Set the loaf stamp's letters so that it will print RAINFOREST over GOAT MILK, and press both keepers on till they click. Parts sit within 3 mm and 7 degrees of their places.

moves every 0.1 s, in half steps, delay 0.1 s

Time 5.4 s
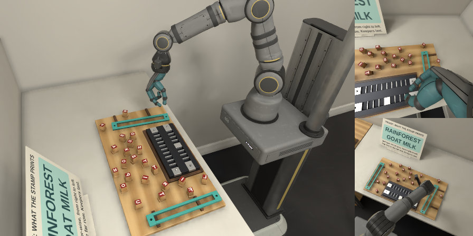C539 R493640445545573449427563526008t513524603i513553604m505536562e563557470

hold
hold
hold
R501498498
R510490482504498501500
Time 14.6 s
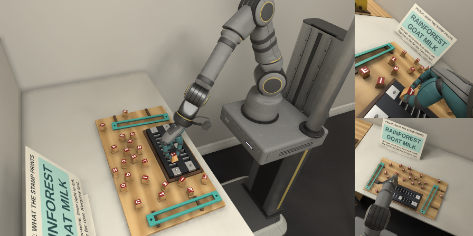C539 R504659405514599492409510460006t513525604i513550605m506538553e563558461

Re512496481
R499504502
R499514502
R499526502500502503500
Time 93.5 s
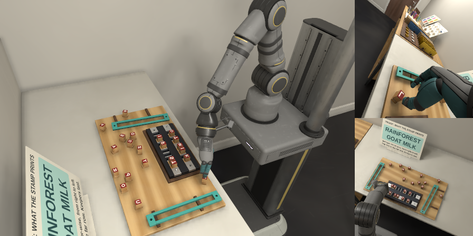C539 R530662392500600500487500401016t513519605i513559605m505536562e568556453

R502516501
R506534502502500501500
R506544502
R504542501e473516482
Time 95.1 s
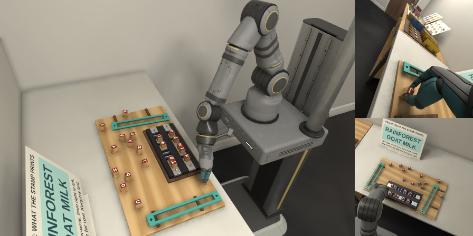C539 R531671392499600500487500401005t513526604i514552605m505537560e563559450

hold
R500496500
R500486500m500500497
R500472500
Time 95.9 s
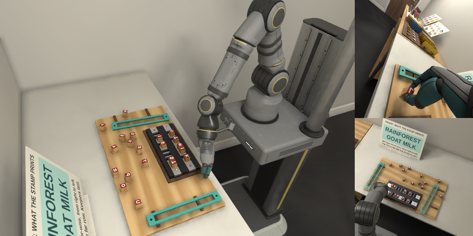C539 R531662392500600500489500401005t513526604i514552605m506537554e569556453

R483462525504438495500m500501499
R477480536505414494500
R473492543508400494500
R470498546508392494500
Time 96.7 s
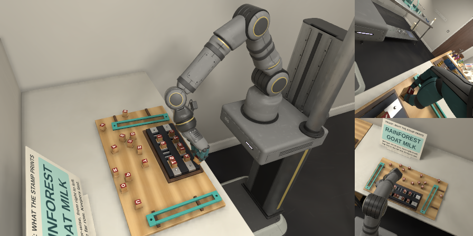C539 R524658403500600507573505432006t513526604i514552605m506538553e557563449

R473500543510388501500
R473500543509388502500
R474500541510390504500
R476500540507392504500
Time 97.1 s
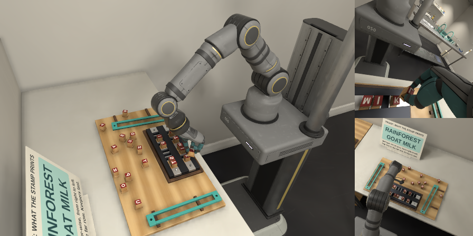C539 R519658411493599511599508494006t513526604i514552605m506538553e550569444

R481506534506408505500
R485510526505428504500e507502483
R491510516503456503500
R495506509502476501500
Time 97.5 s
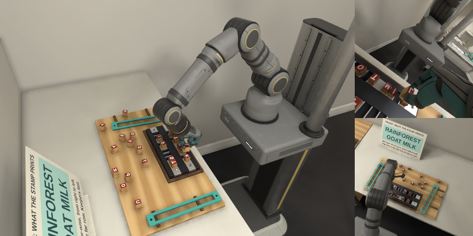C539 R516659416486599509593510537006t513526604i514552605m506538553e550570442

R497502503
hold
hold
hold
R500512500500502497500
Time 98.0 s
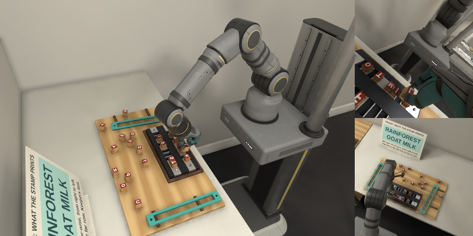C539 R516659416485599509591510541006t513526604i514552605m506538553e551570441

R500524500500504494500
R498532499t502512497
R498532499498504496500
R500526500498502499500
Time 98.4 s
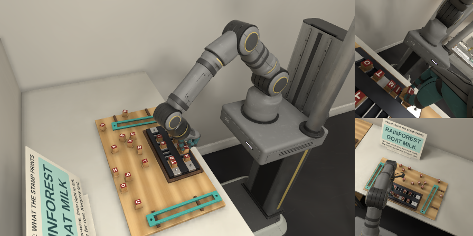C539 R516663416488599509592508539006t513526604i514552605m506538553e548572441

R502518501
R503512500
R504506498498500499500
R503506500495500493500
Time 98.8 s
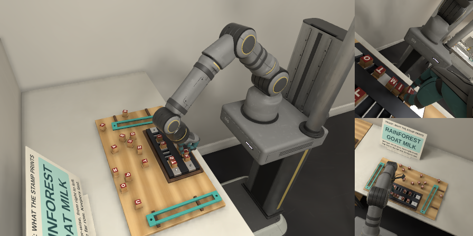C539 R516666416488599509592508539006t514526604i514552605m506538553e548573440

R497508503491500486500
R492510506486500480500
R489512509484500476500t501509497i501492497
R492508506489500479500t500503499i500497499
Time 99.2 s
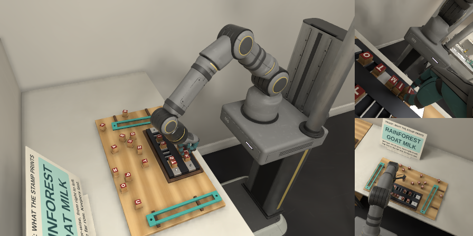C539 R516667416494600505592504538006t514526605i514551605m506538553e546575441

Rt500499500i500501500
Rt500499500i500501500
R499500502498500499500t500499500i500502500
Rt500498500i500503500
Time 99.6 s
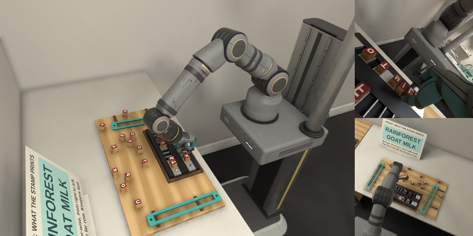C539 R515668416503600500592497538009t513524605i513553605m506538553e542578442

Rt500495500i500506500m500500501
Rm500499505
Rt500497500m500500505
Ri499501500m500500505
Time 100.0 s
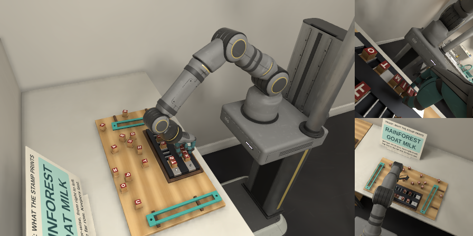C539 R515668416503600500592498539015t513520605i513558605m506537556e542578442

Rm500500505
R499498502
R499494502
R499480502
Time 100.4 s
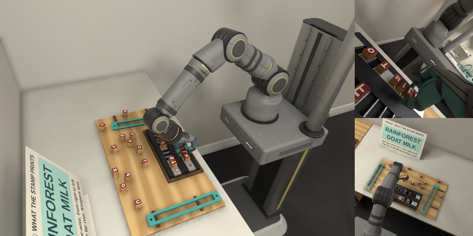C539 R515668416503600500592498539016t513519605i513559605m506537561e542578442

R497464500500502500500
R487458502500516500500
R471460506500536500500
R448472510500564500500
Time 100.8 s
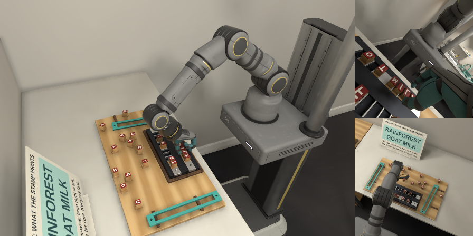C539 R514663416503600500594498535016t513519605i513559605m506537562e543576444

R430484513500586500500
R419494514502600501500
R413498514502606501500
R410500514502608501500
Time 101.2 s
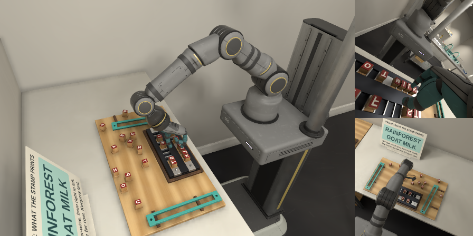C539 R504660418502600499599498490016t513519605i513559605m506537562e539579449

R409500516500608503500
R409500516500610503500e486510531
R409500516500610503500e492504527
R410500514500610500500e496500523
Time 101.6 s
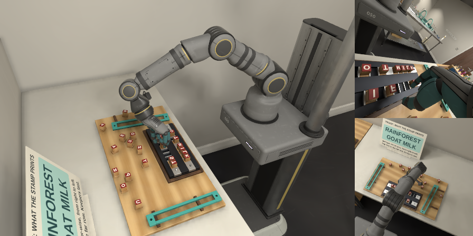C539 R490660420500600500577500436016t513519605i513559605m506537562e536582454

R413500514500606500500
R426506512500590500500
R443514511500570500500
R465514507500544500500
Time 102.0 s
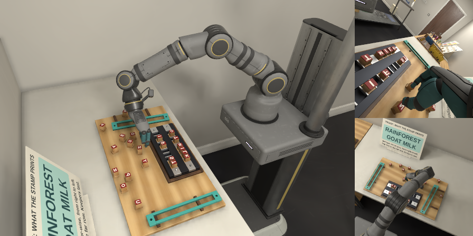C539 R476661422501600500532500405016t513519605i513559605m506537562e535582457

hold
hold
hold
hold
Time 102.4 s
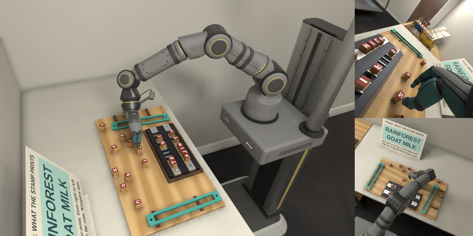C539 R473662423501600500518500402016t513519605i513559605m506537562e535582457

hold
hold
hold
R501500498
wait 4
R503516503500500503500
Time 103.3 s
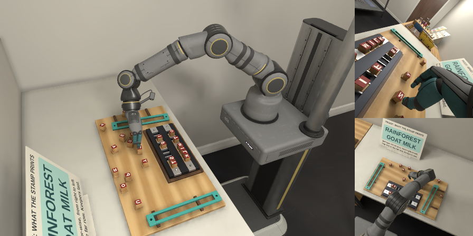C539 R473663422501600500518500402016t513519605i513559605m506537562e535582457

R508534507500502503500
R508544507
R503542505
R500532503
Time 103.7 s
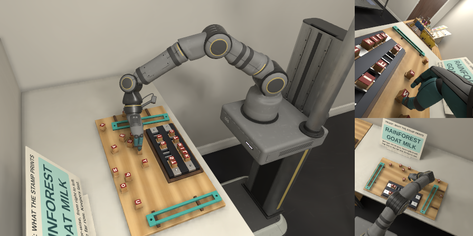C539 R474667423500600500517500401016t513519605i513559605m506537562e535582457

R499520502t499503500i500497500m499500501
R500510500t499505500i500495500
Rt499505500i500495500
Rt500505500i500495500
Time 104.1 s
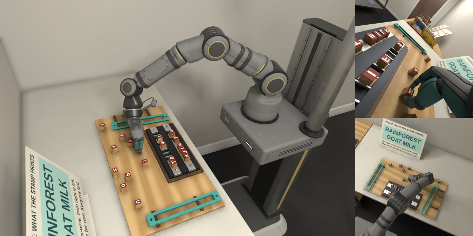C539 R474671423499600500517500401011t512522605i513556605m505537562e533584458

Rt500504500i500495500
Rt500501500i500498500
Rt501506498i501494498m500500499
Rt501512496i502489496m500500497
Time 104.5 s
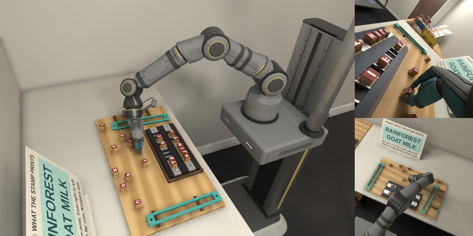C539 R474671423499600500517500401007t512525605i513553606m505537562e533584458

Rt501514495i502487495
Rt501513496i502488496m500500497
Rt501513496i502488496m500500497
hold
R500496500m500500497
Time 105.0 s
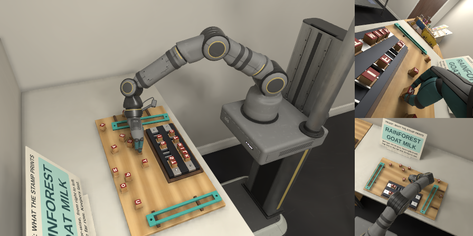C539 R474671423499600500517500401005t512526604i513552605m505537558e533584458

R500486500
R500472500
R502454501t502513496m500500498
R502444501500502500500
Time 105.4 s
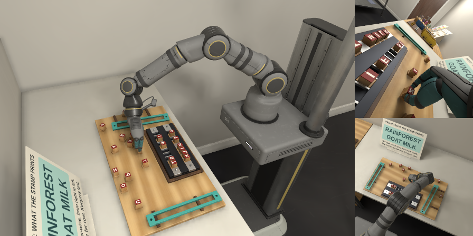C539 R474668423499600500517500401005t512526604i513552605m505537556e535582458

R507438504501514498500
R515444508503532497500m500500498
R526460512504556493500
R535478518505576491500
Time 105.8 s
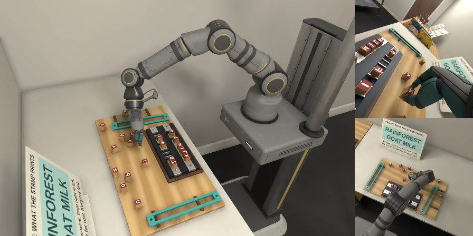C539 R476659424500600501507501400006t513526604i513552605m505537554e540575458

R541490520505588488500
R544496523505594488500
R544498523503596487500
R545500524501598487500
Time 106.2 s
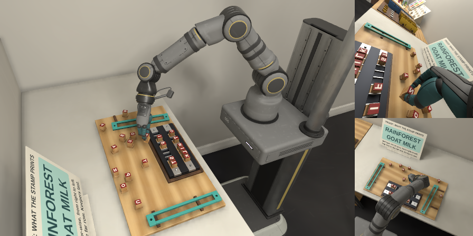C539 R482658427507600502461504408005t513526604i513552605m505537553e552564458

R545500524498598487500
R543500524498596487500
R537506522498580490500
R528510517498562493500
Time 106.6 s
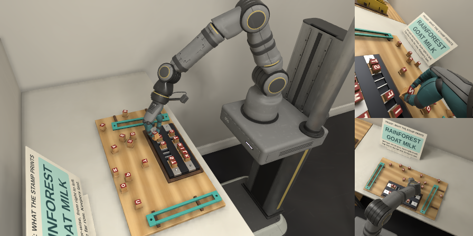C539 R489658430513599496420508441005t513526604i513552605m505537553e562558458

R518510510498538496500
hold
hold
hold
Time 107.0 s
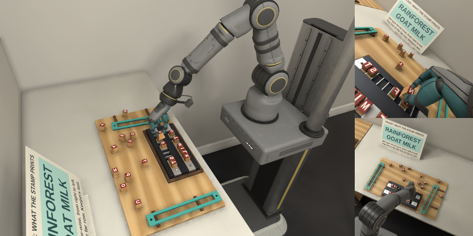C539 R492659432514599492409510459005t513526604i513552605m505537553e565557458

hold
R502514501500502506500
R503528503501502511500
R505536504
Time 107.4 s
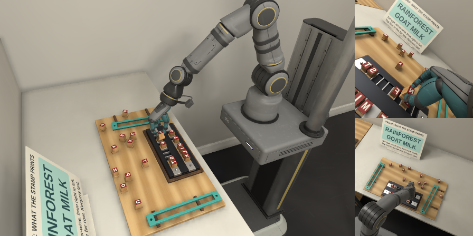C539 R492660431513599492409508460005t513526604i513552605m505537553e564557458

R503532505500502506500
R503526503e485508502
R500518500
R496512502
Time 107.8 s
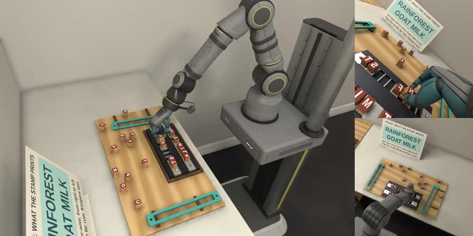C539 R493665432509599492408505461005t513526604i513552605m505537553e561558460

R493506502500500503500
R493504499503500508500
R501508498508500512500
R510512495513500519500
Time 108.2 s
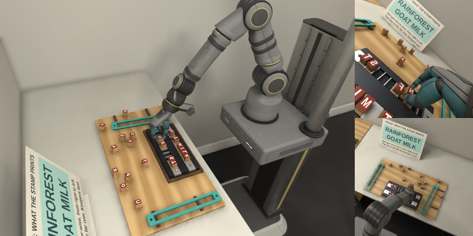C539 R492666432507599492408503461006t513526604i513551605m505537553e561559460

R512514495516500522500t501511497i501491497
R507508495514500520500t500504499i500496499
Rt500499500i500501500
R499500502t500498500
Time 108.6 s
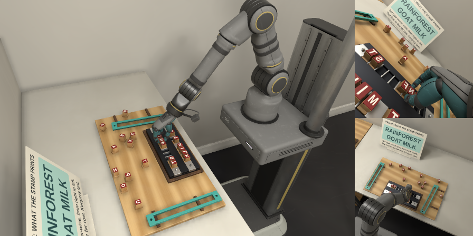C539 R494668431498600499408498461006t513526604i513552605m505537553e563559453

Ri500501500
Rt500498500i500502500
Rt501496500i500504500
hold
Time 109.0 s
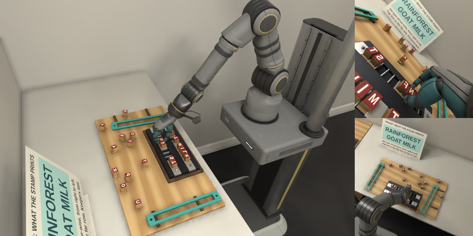C539 R494668432495600501408496461010t512523604i513554605m505537553e564559451

Rt500497500i500503500m500499504
Ri500502500m500500505
Ri500502500m500500505
R499498502m500500502e504500490
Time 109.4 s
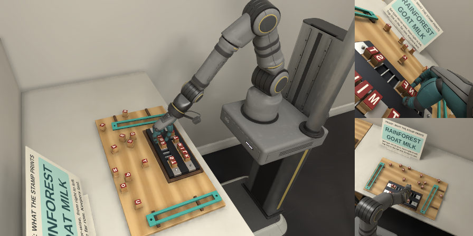C539 R493668431495600501408496461015t513520604i513558605m505537557e564559451

R499494502m500500502
R500480500m500500502
R497466500499502502500
R486460501494510513500m500500502
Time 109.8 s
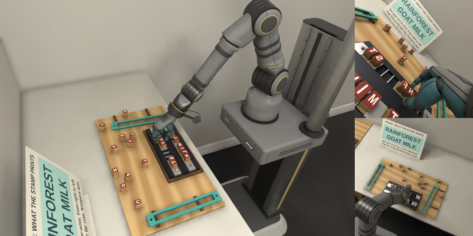C539 R493667431495600500408495461015t513520604i513559605m505537559e566558451

R468462504489522528500m500500502
R435472504492540527500e512520420
R406482508495556517500m500500502e496542393
R384488505498566499500e474554400
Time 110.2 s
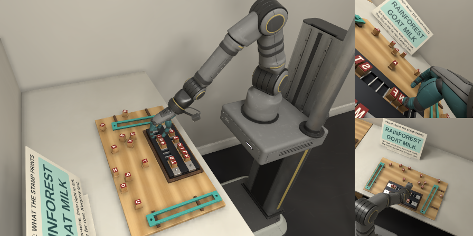C539 R488662432484599497405484474015t513520604i513559605m505536561e568559443

R377494504499570486500
R390504504498562475500
R411512504498550472500
R442512505496532478500e434526533
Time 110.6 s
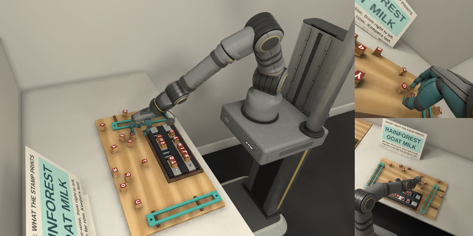C539 R470661432492600501401492508015t513520604i513559605m505536562e558567437

hold
hold
hold
hold
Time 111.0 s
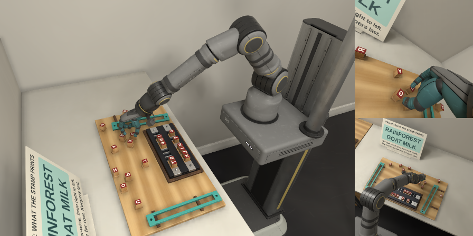C539 R465663433500600500402500519015t513520604i513559605m505536562e554569440

hold
R498518496
R498534490500498500500
R496546489e479522487
R498542493
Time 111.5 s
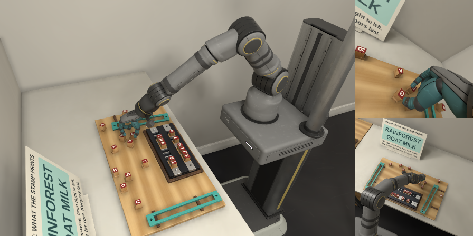C539 R465665432500600500402500518015t513520604i513559605m505536562e552571438

R500532497
R500520500t500502500i500498500
Rt500504500i500496500
R499504502t500504500i500496500
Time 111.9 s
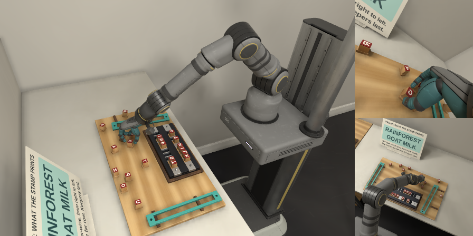C539 R465671431500600500402500518014t513520604i513558605m505536562e550573437

Rt500504500i500495500e495500509
Rt500504500i500495500
Ri500495500
Rt500501500
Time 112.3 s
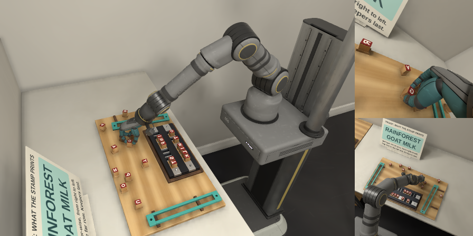C539 R464671431500600500402500518007t513525604i513553606m505536562e549573438

Rt500504499i500496499
Rt500509497i501491497m500500498
Rt501514495i502488495m500500497
Rt501513496
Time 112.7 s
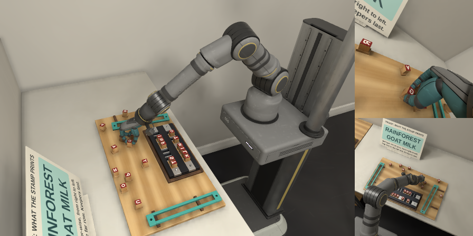C539 R464671431500600500402500518006t513525604i513552605m505536562e549573438

Rt501514496i502487496m500500497
Rt501513496m500500497
hold
R500496500m500500497
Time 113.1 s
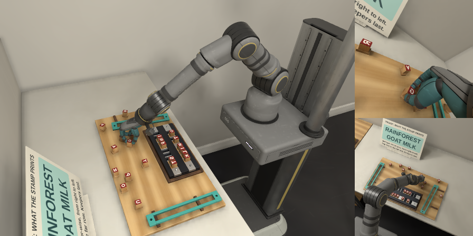C539 R464671431500600500402500518005t513526604i513552605m505537558e549573438

R500486500e501490517
R500472500e504482525
R500454503m500500498e509474532
R505442504500498500500e520468531
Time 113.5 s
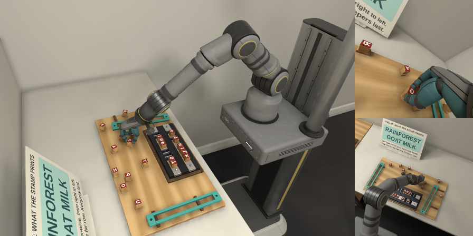C539 R464669431500600500402500518005t513526604i513552605m505537555e550571441

R523438513499488510500
R550444528497476519500i502487495m500501498
R588460545493458520500
R623478560487442515500
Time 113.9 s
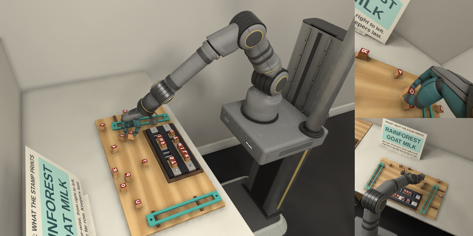C539 R468659433493600500401493510005t513526604i513551605m505537553e560563443

R643494570483432501500
R648502571484430488500
R626508557488440471500
R596514542497454458500
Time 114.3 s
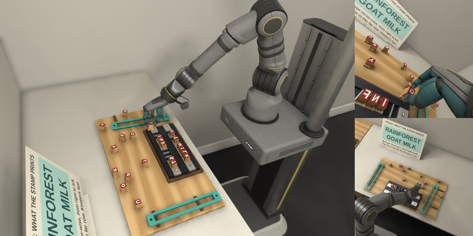C539 R486657443492599491402490481006t513526604i513551605m505538553e569557450

R560514529505470461500
hold
hold
R502502504502498494500
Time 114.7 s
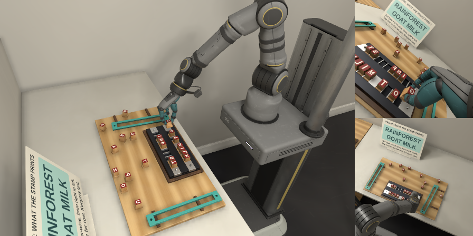C539 R500659448513599490409508460006t513526604i513551605m505538553e571555456

R499500502
hold
hold
hold
